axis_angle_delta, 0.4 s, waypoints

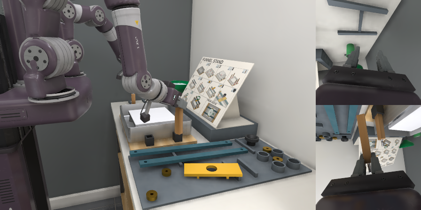R 454 -165 197, 76 44 -49, -51 86 0, 19. L 425 490 146, 45 36 -82, -16 93 33, 50. Base. Camera 192 -804 406, 26 92 -30, 96 -27 -1

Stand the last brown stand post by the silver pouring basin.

right position: -3.7 3.2 0.1; rotation: 0.00 0.02 1.00 22.7; gripper: 0.0
left position: 0.0 0.0 0.0
base: 0.0 0.0 0.0
